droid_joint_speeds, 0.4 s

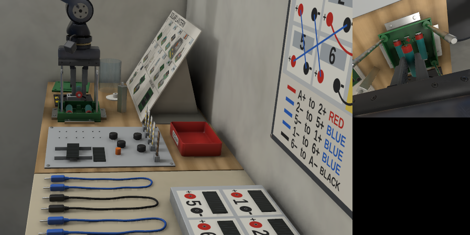R joints -4 37 105 0 38 94, 440 24 876, 0 -1 -100, -100 -1 0, 17. Torso joints 520. Base. Camera 425 -1413 1283, 19 93 -31, 98 -18 7

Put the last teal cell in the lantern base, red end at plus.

[-0.07, 0.22, -0.02, -0.24, -0.18, 0.27, 1.00, 0.000, 0.000, 0.000, 0.000]
